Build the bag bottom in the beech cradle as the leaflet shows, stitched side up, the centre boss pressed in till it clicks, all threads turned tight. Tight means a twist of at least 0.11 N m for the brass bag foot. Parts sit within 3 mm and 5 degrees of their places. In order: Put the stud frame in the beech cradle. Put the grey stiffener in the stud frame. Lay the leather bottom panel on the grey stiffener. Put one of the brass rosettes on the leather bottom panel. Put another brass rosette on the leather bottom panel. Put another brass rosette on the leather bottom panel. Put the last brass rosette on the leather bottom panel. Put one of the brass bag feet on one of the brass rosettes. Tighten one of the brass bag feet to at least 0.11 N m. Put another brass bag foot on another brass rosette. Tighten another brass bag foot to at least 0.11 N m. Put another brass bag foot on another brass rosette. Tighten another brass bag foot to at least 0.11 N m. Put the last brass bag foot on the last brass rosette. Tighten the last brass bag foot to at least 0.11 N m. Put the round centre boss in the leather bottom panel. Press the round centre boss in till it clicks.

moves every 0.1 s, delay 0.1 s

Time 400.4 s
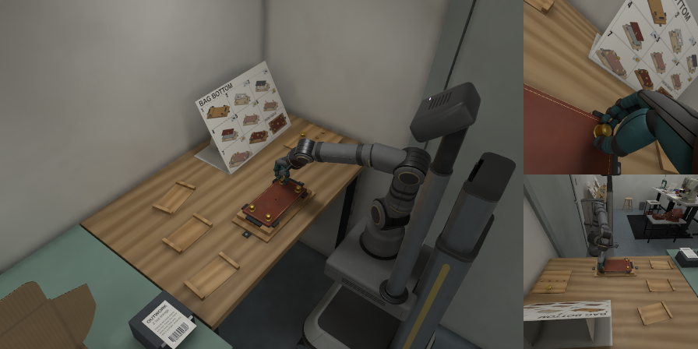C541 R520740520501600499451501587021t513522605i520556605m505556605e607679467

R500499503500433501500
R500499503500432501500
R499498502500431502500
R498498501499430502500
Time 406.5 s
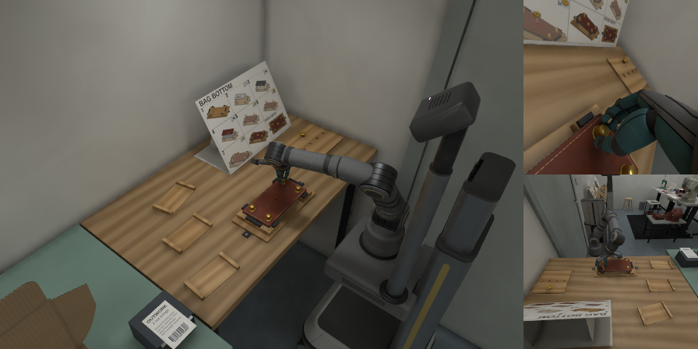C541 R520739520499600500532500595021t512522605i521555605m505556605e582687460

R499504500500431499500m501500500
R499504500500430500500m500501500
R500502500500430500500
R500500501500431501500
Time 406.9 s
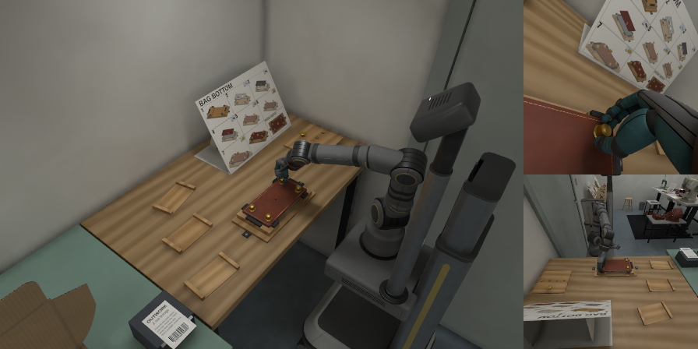C541 R520740520501600499455501589021t513523604i520556605m506556605e603680465

R500499502501432501500
R500499503501433501500
R500499503500432501500
R499498502500431501500
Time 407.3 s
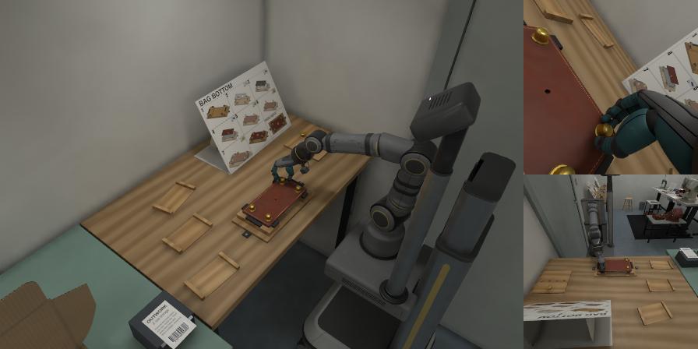C541 R521741520501600500409502541021t513523604i520556605m505556605e612678474

R498498502499429502500
R498498501499428502500
R498498501498428502500
R499497501498428501500
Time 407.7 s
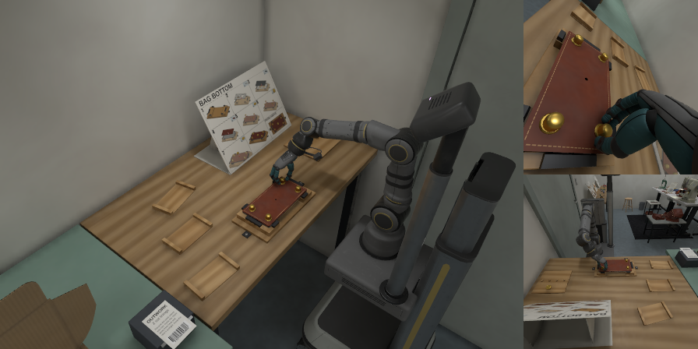C541 R520741520501600501410501456021t513523604i520556605m505556605e604677486

R500498501498428501500
R500498501499428500500
R500498501499428500500
R500499501499429500500
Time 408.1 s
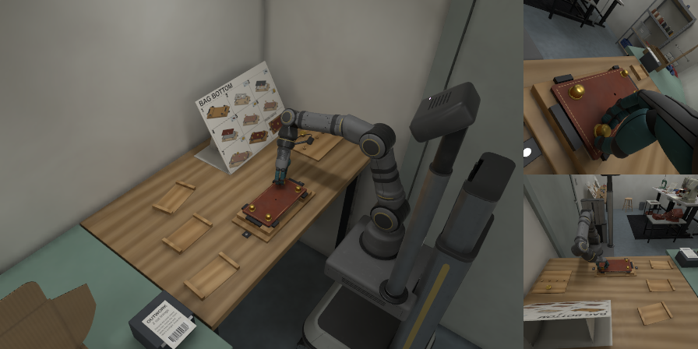C541 R520740520500600501471501404021t513523604i520556605m505556605e589682499

R501499501499445500500
R501499501499467500500
hold
hold
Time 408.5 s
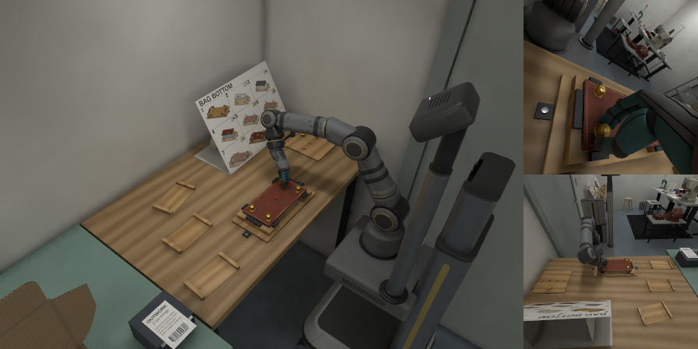C541 R520740520500600500528500404021t513523604i520556605m505556605e577689505

hold
hold
R500499500500501500500t500503500i500496500m500496500
R500499500500502500500i500495500m500495500
R500499500500504500500t500503500i500495500
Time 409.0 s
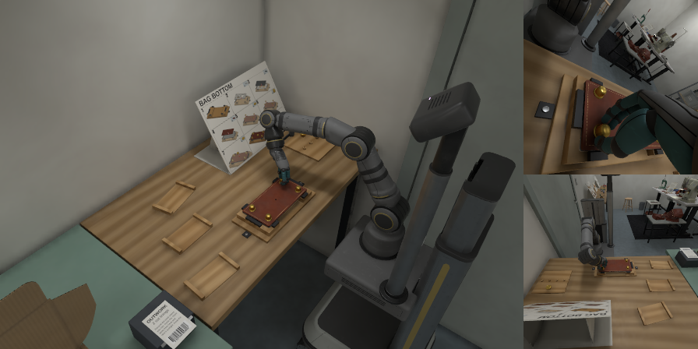C541 R520740520500600500529500404020t513523604i520555605m505556605e577689505

R500500501500506500500t500503501i500494500m500495500
R501500501500509500500t500498500i500494500m500495500
R501500501500514500500t500498500i500500499m500495500
R500500501500525500500t500503500i499497499m500499500
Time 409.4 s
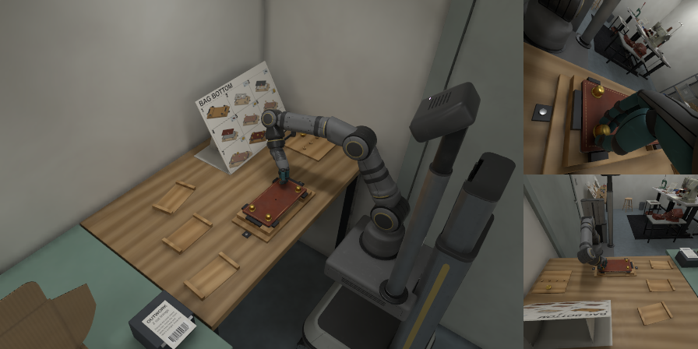C541 R520740520500600500522500402013t512524605i521550606m505549606e578689505

R500500501500537500500t501509498i499495498m500498498
R500499501500551500500t501514497i499492498m500496497
R501499501500562500500t502515495i498491497m500493496
R501499501500569500500
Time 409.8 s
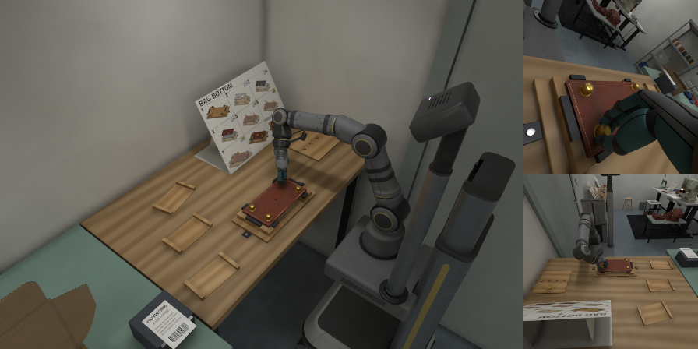C541 R520740520500600500479500402010t511526604i521549605m506549605e584685502

R501499501500572500500t503513497i498493498m499494498
R501499501500573500500t504514496i498492497
R501499500500574500500m499494497
R501499500500574501500
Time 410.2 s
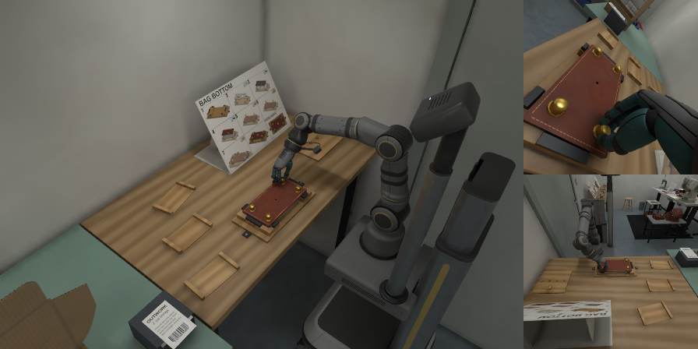C541 R520740520501600500415501448010t511526605i520549606m505549605e598678491

R501499500500573501500m500494497
R500499500501570501500e522503458
R499499500501568501500
R499499500501568501500
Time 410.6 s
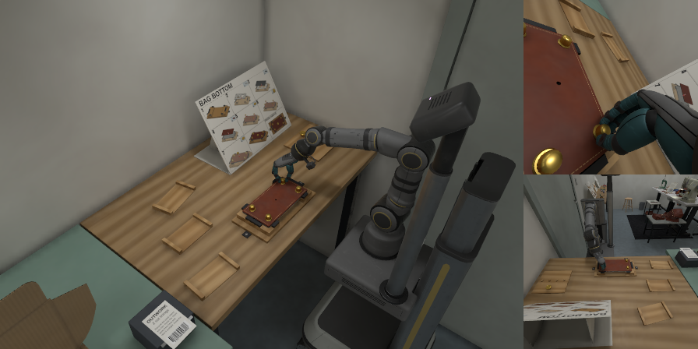C541 R521740520501600499404502527010t511527605i520549606m505549605e611678479

R499499499501568501500e480507463
R499499500502570500500
R499499500502572500500e459507481
R499498501502572500500e450509488
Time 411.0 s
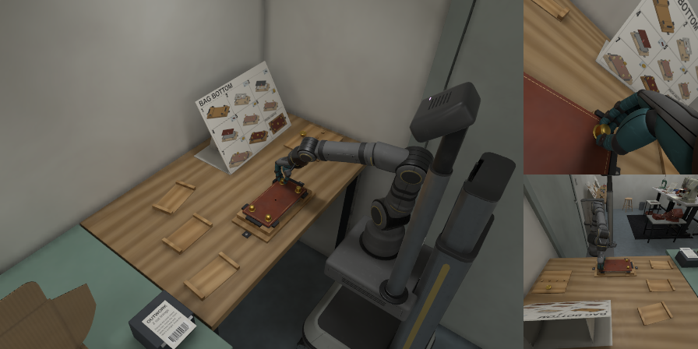C541 R521741520500600498449502586010t511526605i520549606m505549605e607680466

R499497501502572500500
R499498501501571500500
R500500500500572499500
R500502500499572499500
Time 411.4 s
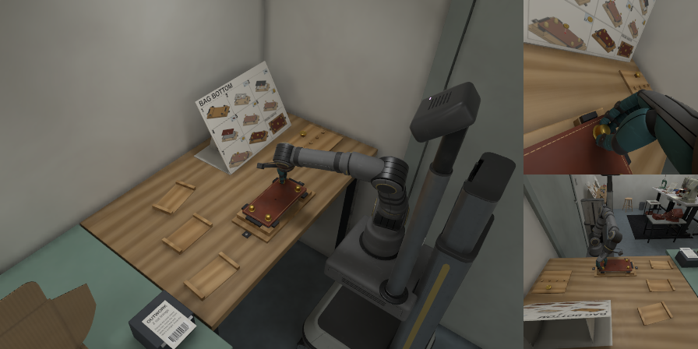C541 R520740520499600500528500596010t512526605i520549605m505548605e589684461

R499502501499572499500e429541513
R499502501499558499500
R499500501499536499500t504514495i499491497m500495498
hold
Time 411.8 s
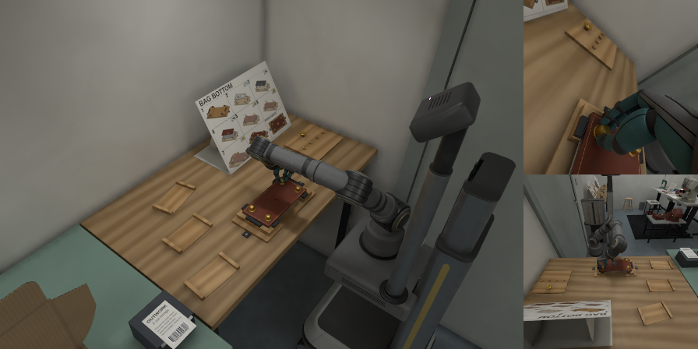C541 R520741520500600500586500551010t511526604i520549605m505549605e567696462

hold
R500499501
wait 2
R500498501500498500500t504510497i498494498m499496498
R500498501500495500500t501503500i499498500m500499500
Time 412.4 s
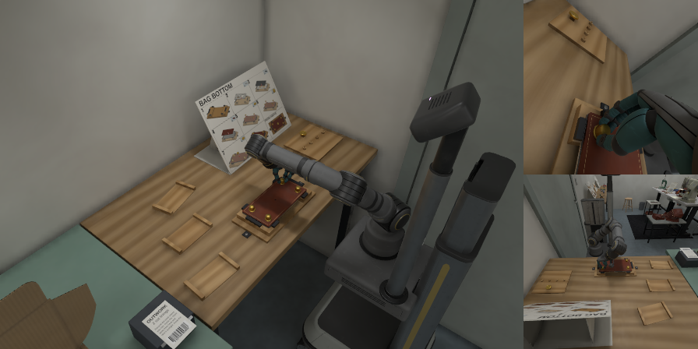C541 R520741520500600500590500543010t511527604i521549606m506549605e563699464

R499498501500488500500t500499500i500501500m500501500
R499498501500480501500t500499500i500501500m500502500e517487493
R500499501500466501500t500498500i500502500m500502500
R500499501500453500500t500498500i500502500m500502500
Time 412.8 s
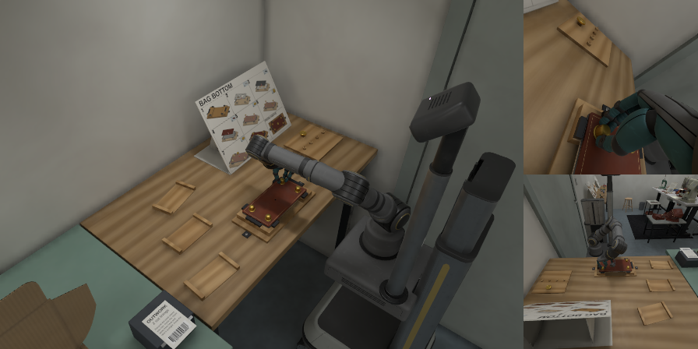C541 R520741520500600500585500553013t511525605i521551606m505551605e566697463

R501499501500444500500t500496500i500504500m500504500e555467496
R500499500500441500500t500498500
R500499500500441500500t501500500i500504500m500503500
R500501500500442500500
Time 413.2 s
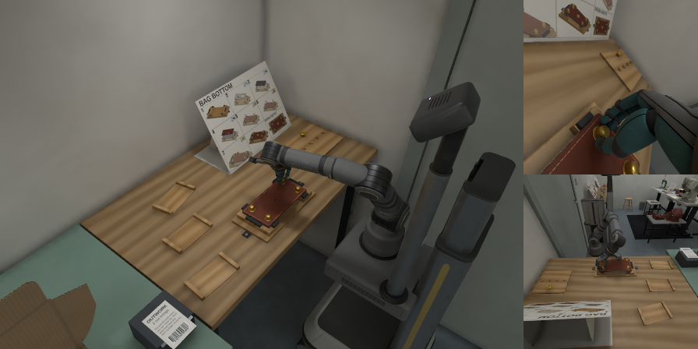C541 R520740520500600500543500590020t511522605i521554606m505554605e582687461

R500503500500442499500i500501499e554481519
R500504500500442499500t501500500
R499503500500441500500t501500500
R500500500500441501500
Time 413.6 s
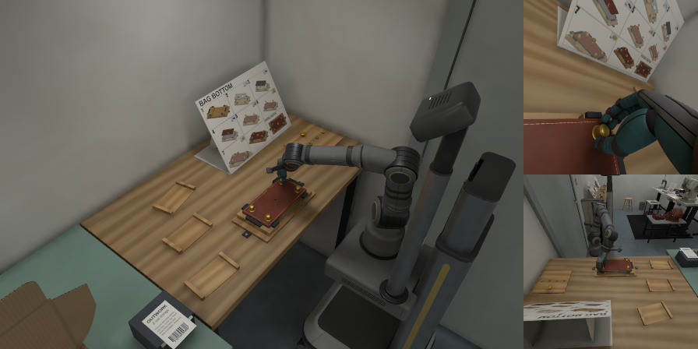C541 R520740520501600500479501598021t512523604i521556605m505556605e600680467

R500499501500441501500
R500498502501443501500i499500500
R500499503501458501500
R500500503501476501500
